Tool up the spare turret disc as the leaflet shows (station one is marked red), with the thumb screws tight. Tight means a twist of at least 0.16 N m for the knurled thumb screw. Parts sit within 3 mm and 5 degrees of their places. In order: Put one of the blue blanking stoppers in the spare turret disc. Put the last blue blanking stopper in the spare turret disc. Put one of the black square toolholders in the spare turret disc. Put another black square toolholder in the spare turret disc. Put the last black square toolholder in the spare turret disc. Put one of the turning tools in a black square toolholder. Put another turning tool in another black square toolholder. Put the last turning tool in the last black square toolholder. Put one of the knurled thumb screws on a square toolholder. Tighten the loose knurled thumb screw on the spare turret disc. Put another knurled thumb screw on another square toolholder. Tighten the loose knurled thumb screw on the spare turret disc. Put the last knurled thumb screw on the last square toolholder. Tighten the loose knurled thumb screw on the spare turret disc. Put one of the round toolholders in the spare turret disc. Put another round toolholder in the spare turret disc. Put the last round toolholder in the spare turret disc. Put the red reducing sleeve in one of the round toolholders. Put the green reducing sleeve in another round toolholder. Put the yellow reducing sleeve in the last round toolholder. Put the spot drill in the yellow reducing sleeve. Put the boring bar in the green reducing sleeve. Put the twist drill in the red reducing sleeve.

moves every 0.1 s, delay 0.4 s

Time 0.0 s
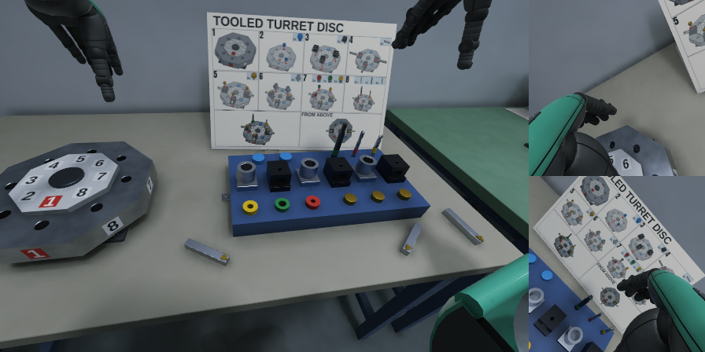C542 R567520349501600500462500593096t515488623i521606624m504606625r487607622l472604602e618529281 L439538346500600500538500407096t515512623i521394624m504394625r487393622l472396602e404528261 E478534

hold
B503499496
B509497487
L500500501 B518495475
B526493464
B532491457
R500501503 B534490454
B532490456
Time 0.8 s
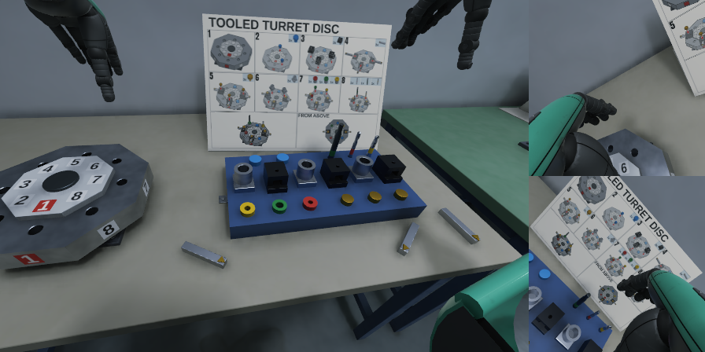C542 R567519349501600501462499593096t515488623i521606624m504606625r487607622l472604602e618529282 L439538346501600500538500407096t515512623i521394624m504394625r487393622l472396602e404528262 E478534

B528492461
B521494471
B512497483
hold
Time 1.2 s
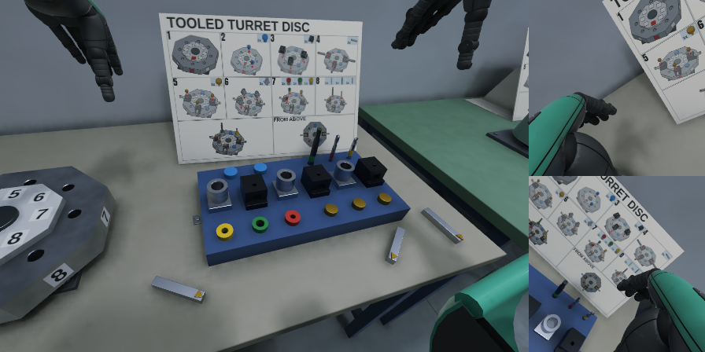C543 R567520349501600500462500593096t515488623i521606624m504606625r487607622l472604602e618528280 L439538346501600500538499407096t515512623i521394624m504394625r487393622l472396602e404528260 E478534

hold
hold
hold
hold
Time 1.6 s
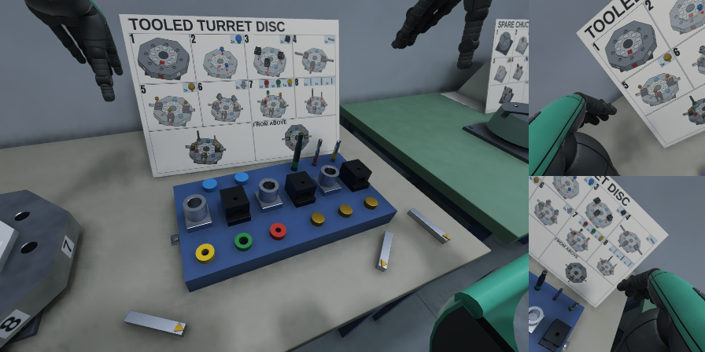C543 R567520349500600500462500593096t515488623i521606624m504606625r487607622l472604602e618528280 L439538346500600499538499407096t515512623i521394624m504394625r487393622l472396602e404527260 E478534

E503500
E521499
E551497
E586495
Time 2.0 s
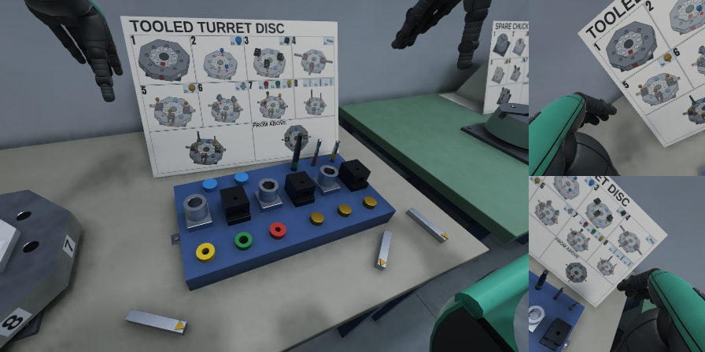C542 R567520349501600500462500593096t515488623i521606624m504606625r487607622l472604602e618529280 L439538346500600500538500407096t515512623i521394624m504394625r487393622l472396602e404528261 E478534

E612494
E621493
E610494
E581495
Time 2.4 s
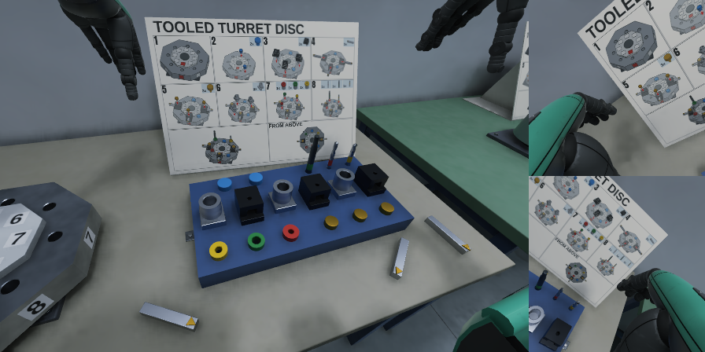C542 R585520337501600500477500597096t515488623i521606624m504606625r487607622l472604602e624529262 L457538354501600500523500403096t515512623i521394624m504394625r487393622l472396602e410528275 E487534

hold
hold
hold
hold
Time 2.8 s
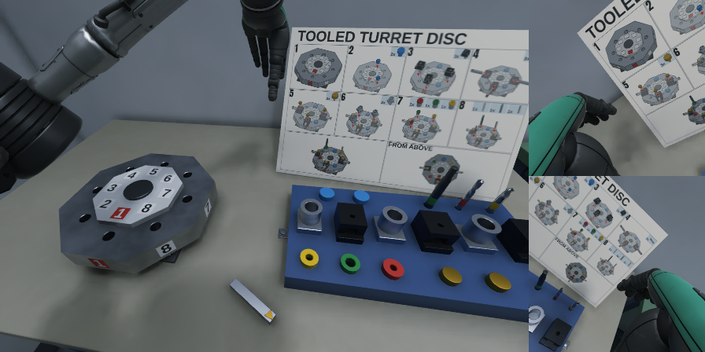C541 R624520289501600500522500598096t515488623i521606624m504606625r487607622l472604602e626529204 L517539360500600500478500402096t515512623i521394624m504394625r487393622l472396602e440528310 E513532

hold
hold
hold
hold
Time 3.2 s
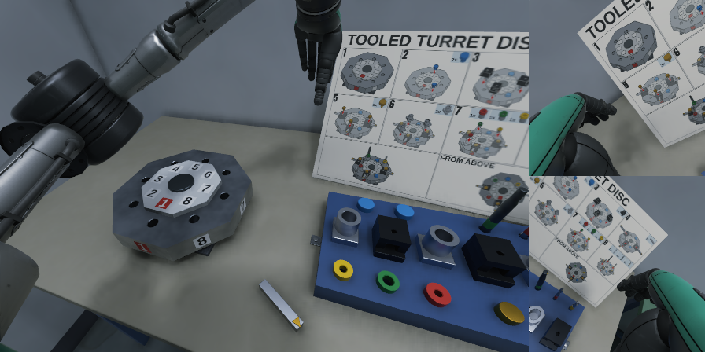C540 R628521280501600500529500596096t515488623i521606624m504606625r487607622l472604602e624529195 L526539359500600500471500404096t515512623i521394624m504394625r487393622l472396602e446528314 E517532

Li501500500r500508501l500501501
Li502500500m501500500r500538496l502520507
Li502500500m502500500r502563471l505552499
Lr502554450l507563471
Lr502527451l505542452
Lr501505473l502513461
Ll500500485
Lr500499497l501501497
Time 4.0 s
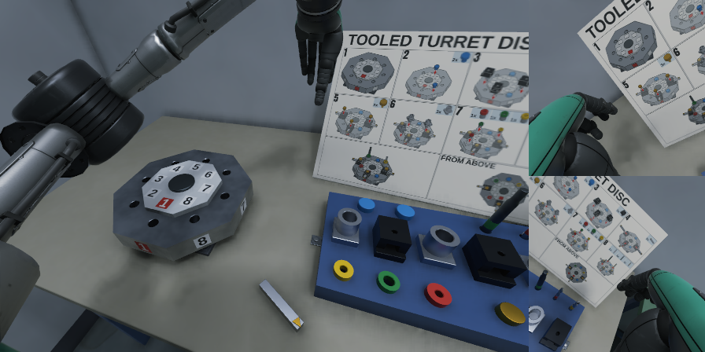C540 R628521280501600500529500596096t515488623i521606624m504606625r487607622l472604602e624529195 L526539359500600500471500404096t515512623i523395624m505394625r488447606l475434607e446528314 E517532

R498499498500503500500 L505503496500503500500t500495501i501509501m500506500l501500497
R494499495500507500500 L515511489500508500500t500489501i501514501m500511500l500499497
R490499491500512500500 L527521480500515500500t500489501i500514500m500512500
R488500488500517500500 L538529473500521500500t500488500i500511500m500512500
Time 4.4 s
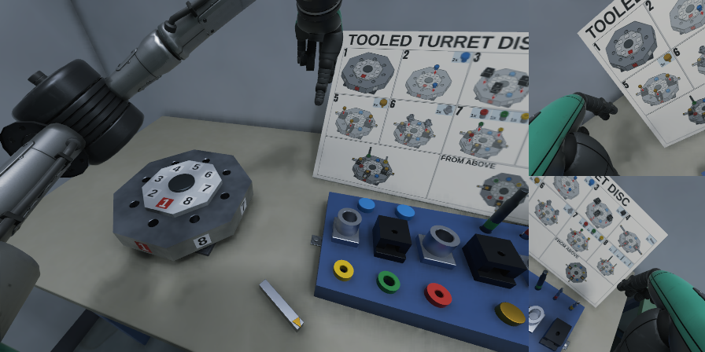C540 R628521280501600500529500596096t515488623i521606624m504606625r487607622l472604602e624529195 L526539359500600500471500404096t515512623i523394624m506394625r490460568l478462563e446528314 E517532

R486500486500519500500 L545534468500525500500t500488500i500512500m500512500
R486500486500520500500 L549536465500527500500t500487500i500512500m500512500
R487499488500518501500 L550538464500528500500t500488500i500505500m500512500e521518498
R489499490500514501500 L550538464500528499500t500496500i500504500m500505500e524517497
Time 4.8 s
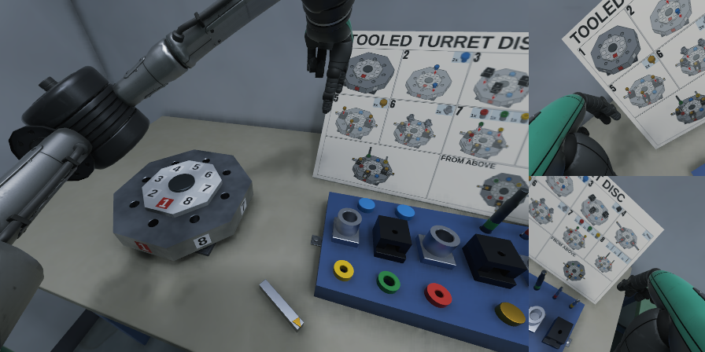C540 R625520278501600500540500592096t515488623i521606624m504606625r487607622l472604602e624530194 L534544354500600500458500409079t515501624i524410625m506405625r490459566l478461560e449533315 E517532

R493499493499509500500 L545539468500526499500t500497500m500504500
R496500497499504500500 L536539474500522499500i500502500
L524538483500515499500t500491499i500505499m500505499r500500498l501499498
L513535491t499500500i500501500m500501500r501500500l501500500
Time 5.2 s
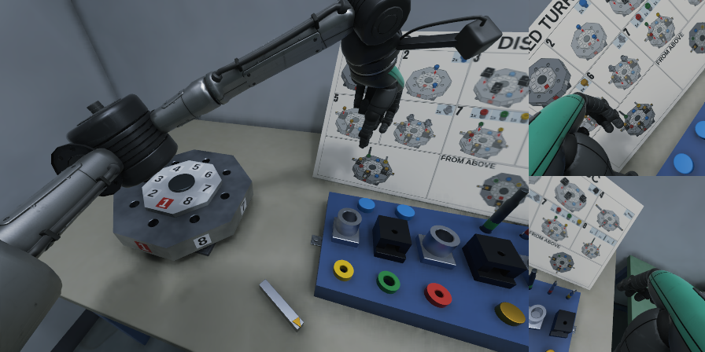C540 R620520273500600501563499578096t515488623i521606624m504606625r487607622l472604602e624530194 L554559340499600500427499431051t515487624i524421625m506420625r490459566l478461560e458540314 E517532

L505526497t500499500i500499500r500500501
L501513499500500500500t500502500
hold
hold
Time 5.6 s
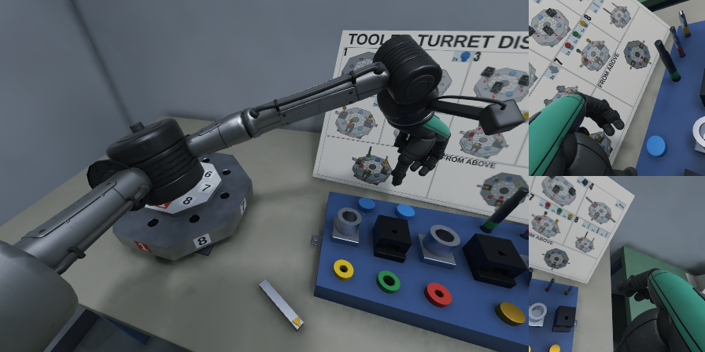C540 R618520271500600500567500574096t515488623i521606624m504606625r487607622l472604602e624529194 L567575330500600500412500453043t515482624i524425625m506424625r490459565l479461559e463548312 E517532

hold
L502510498
L505520497
L507526495
L507522496
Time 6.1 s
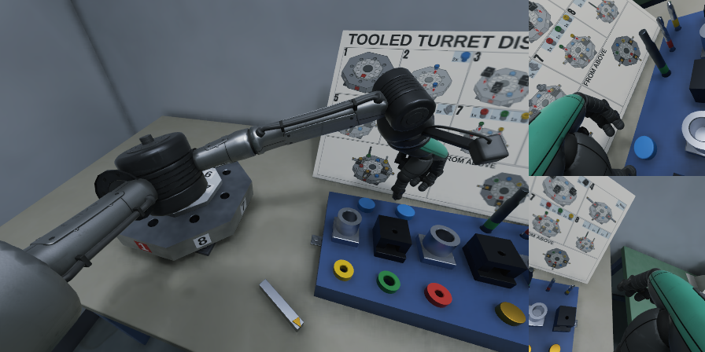C540 R618520271500600500567500574096t515488623i521606624m504606625r487607622l472604602e624529194 L567580330500600500412500453046t515483624i524423625m506423625r490459566l479461560e464550312 E517532

L504514497
hold
L500500500
hold
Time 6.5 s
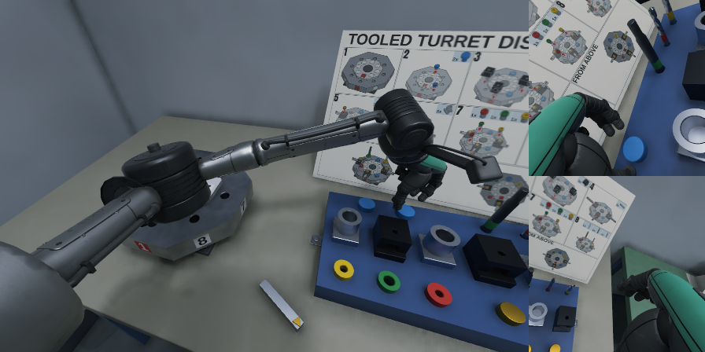C540 R618520271500600500567500574096t515488623i521606624m504606625r487607622l472604602e624529194 L570588328500600500412500453046t515483624i524423625m506423625r490459566l479461560e465554310 E517532

hold
L500501500
L500503500e499498500
L500505500500499500500
L500505500
L500506499
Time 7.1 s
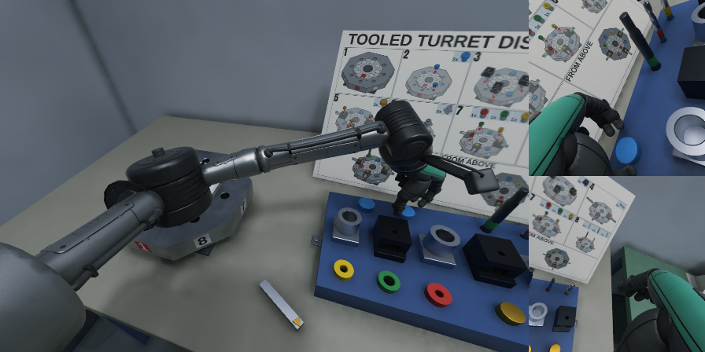C540 R618520271500600500567500574096t515488623i521606624m504606625r487607622l472604602e624529194 L570590328500600500412500453046t515483624i524423625m506423625r490459566l479461560e465555310 E517532

L500506500
L500506500
L500506500
L500499500
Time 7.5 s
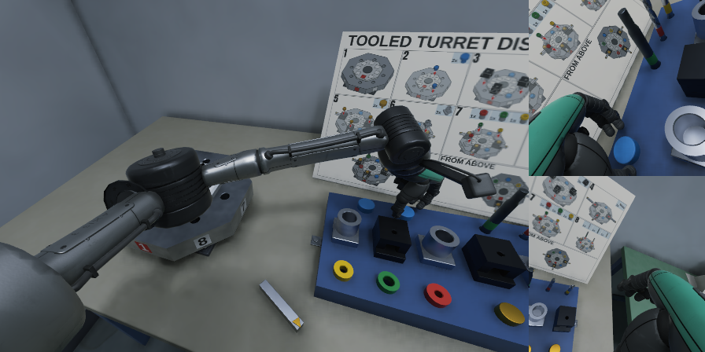C540 R619521271500600500567500574096t515488623i521606624m504606625r487607622l472604602e624529194 L570592329500600500412500453046t515483624i524423625m506423625r490459566l479461560e465555310 E517532

Lm501499500
L500500500
hold
hold
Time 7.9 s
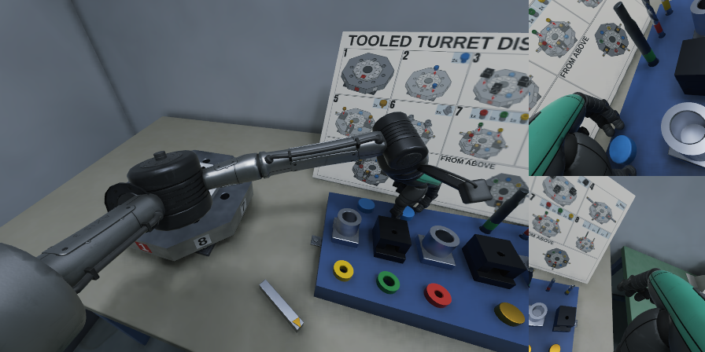C540 R619521271500600500567500574096t515488623i521606624m504606625r487607622l472604602e624529194 L571594329500600500412500453045t515483624i524423625m506423625r490459566l479461560e465556310 E517532

hold
Lt500499500i500501500m500501500
Lt500495500i500504500m500505500
hold
Li500505500m500505500
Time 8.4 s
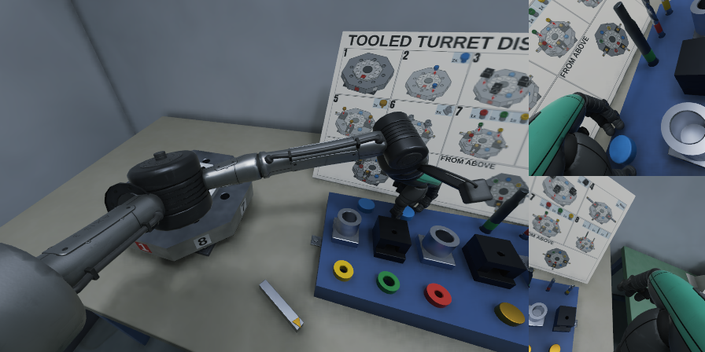C540 R619521271500600500567500574096t515488623i521606624m504606625r487607622l472604602e624529194 L571594328500600500412500453046t515483624i524423625m507423625r490459566l479461560e465556310 E517532

Lt500497500i500504500m500505500
Lt500497500i500504500
Li500504500m500505500
Lt500497500i500504500m500505500
Lt500496500i500504500
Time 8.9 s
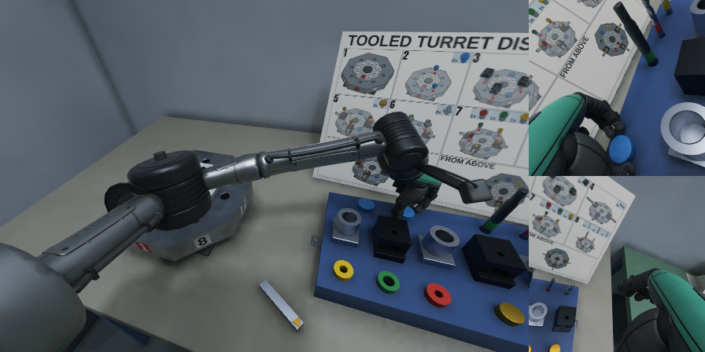C540 R619521271500600500567500574096t515488623i521606624m504606625r487607622l472604602e624529194 L570594328500600500412500453037t515479624i524427625m507428625r490459566l479461560e465556310 E517532

Lt500501500i500504500m500499500
Li500504500
L500500500t500499500i499500500m500501500
Lt501491499i499502500m499505499r500500499l500500499
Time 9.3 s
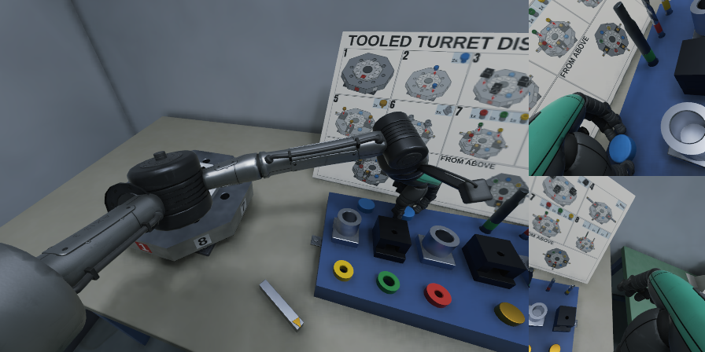C540 R619521271500600500567500574096t515488623i521606624m504606625r487607622l472604602e624529194 L570594328500600500412500453030t515477624i524432625m507433625r490459566l479461560e465556310 E517532

Lt501484497i499504499m499508498r500500497l500500497
Lt501481496i499507498m499508497l501500497
L500494500t501483496i499508498m500508497r500500497
L500484500t501483496i499509498m500510497r500500497l501499497
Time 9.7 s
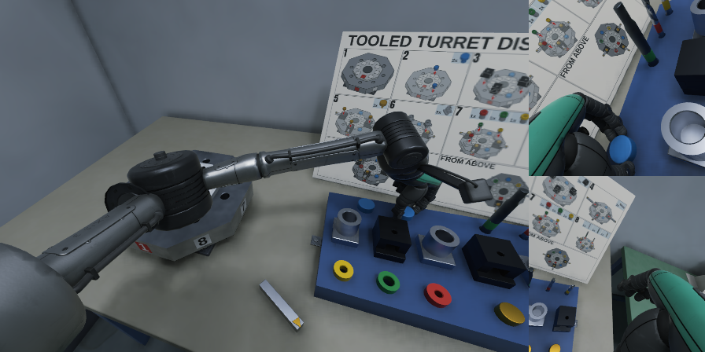C540 R619521271500600500567500574096t515488623i521606624m504606625r487607622l472604602e624529194 L571594328500600500412500453030t515478624i523434625m507433625r490459566l479461560e465556310 E517532

L500474500
L499469500m500509497r500500497
L494466501500501500500t501482495r500499497l500500498
L487466504500502500500
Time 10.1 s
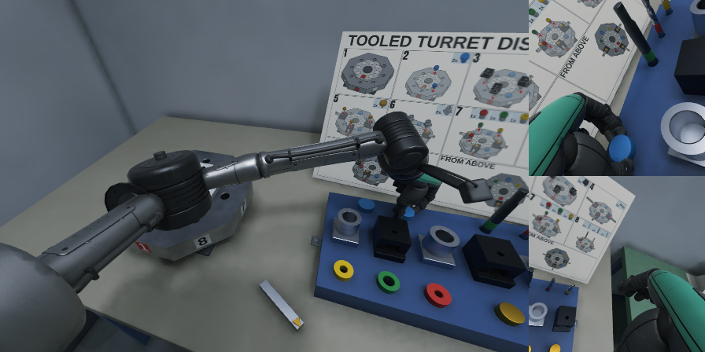C540 R619521271500600500567500574096t515488623i521606624m504606625r487607622l472604602e624529194 L570592328500600500412500453026t515475624i523434625m506434625r490460563l479461557e465555310 E517532

L470473512500504500500r500499497l500500498
L453484519500506500500e458497508
L441491524500508500500e447501506
L438492525499509500500r500499498l500499499e446502502
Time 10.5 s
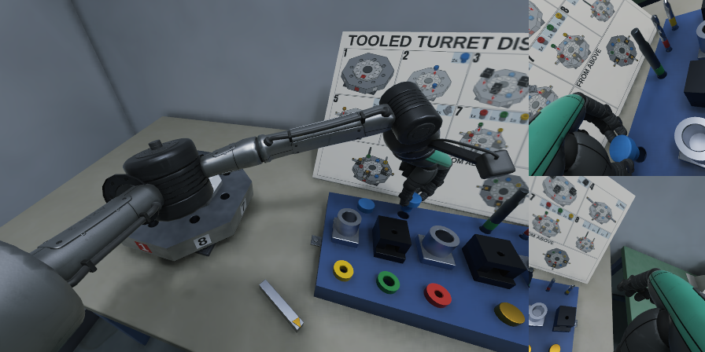C540 R619521271500600500567500574096t515488623i521606624m504606625r487607622l472604602e624529194 L569580329500600500412500453026t515475624i523434626m506434626r490459559l479460554e464550312 E517532

L437492525499509501500e449502497
L438493525499508501500e452501494
L438493524500508501500
L438494524499509500500t500483495r499499500l500499499
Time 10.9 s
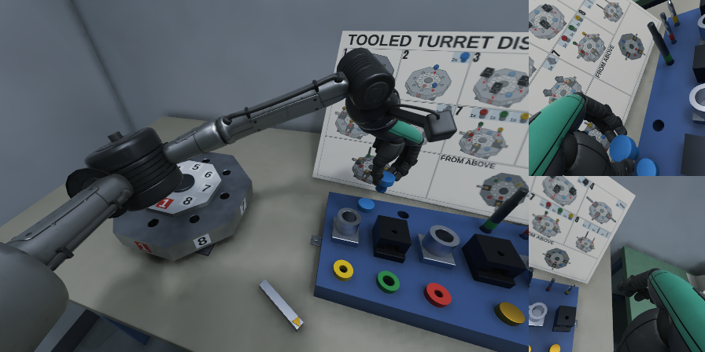C540 R619521271500600500567500574096t515488623i521606624m504606625r487607622l472604602e624529194 L550573336501600501408501461026t515475624i523434626m506434626r490459557l479460552e445549314 E517532

L438492525499509500500
L437493526499508500500
L438493525500508501500
L438493525500508501500e474493489
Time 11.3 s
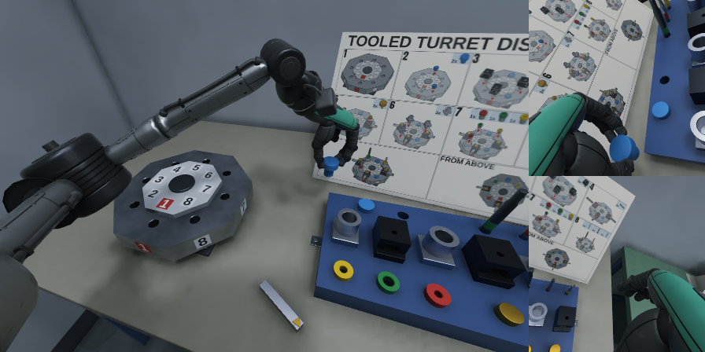C540 R619521272500600500567500574096t515488623i521606624m504606625r487607622l472604602e624530194 L526570346500600501404500472026t515475624i523434626m506434626r490458556l478459551e427550311 E517532

L438492525500509501500
L438491525500508500500
L439492524499508500500
L439493524499508501500
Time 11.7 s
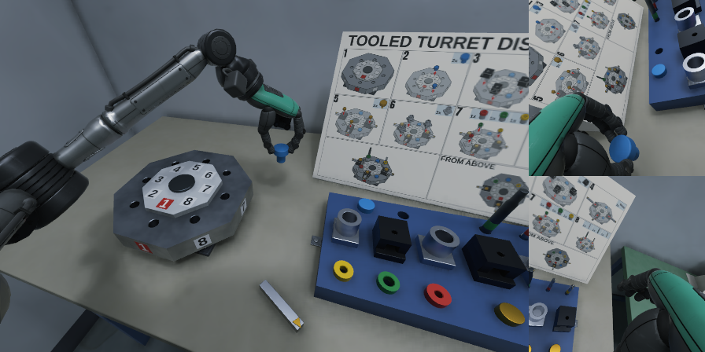C540 R619521271500600500567500574096t515488623i521606624m504606625r487607622l472604602e624529194 L501567356500600501401501484026t515475624i523435626m506434626r489457556l478458551e415549306 E517532

L443499523500508501500
L450508520500507501500
L465517514500505501500
L482523507
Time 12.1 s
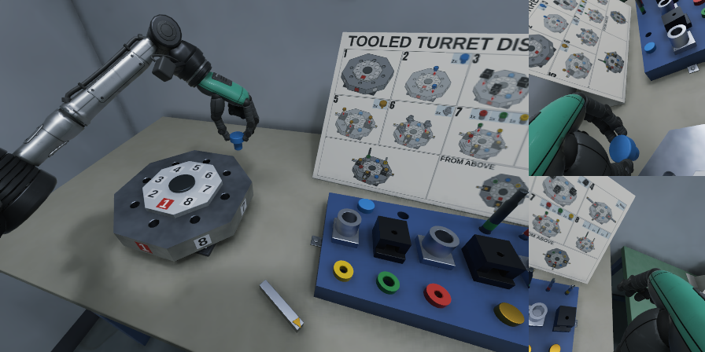C540 R619521272500600500567500574096t515488623i521606624m504606625r487607622l472604602e624530194 L476564366501600500400501495026t515475624i523435626m506434626r489457556l478458551e409547304 E517532

L495519502
L500509500
L501501500500500500500
hold
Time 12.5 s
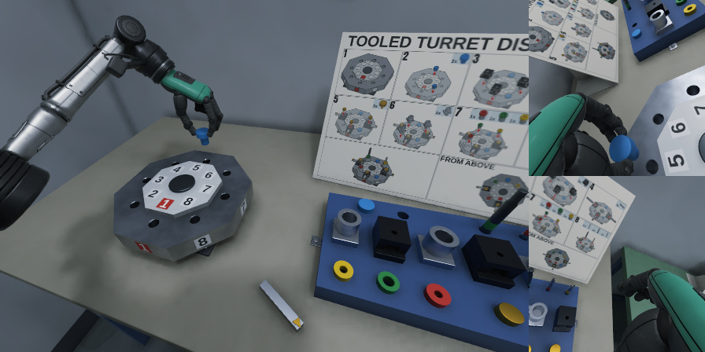C540 R619521272500600500567500574096t515488623i521606624m504606625r487607622l472604602e624530194 L458568373501600500400501504026t514475624i523435626m506434626r489457556l478458551e409547303 E517532

hold
L499508499e495500497
L499515498
L498513498
